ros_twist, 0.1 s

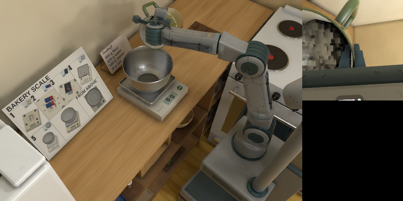R 634 -5 371, 53 -77 -36, 9 -36 93, 7. Camera -37 769 1182, 40 -42 -82, -73 -69 0

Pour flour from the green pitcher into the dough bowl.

twist: {linear: {x: 0.000, y: 0.000, z: -0.001}, angular: {x: -0.08, y: -0.04, z: 0.02}}
gripper: {position: 0.000}
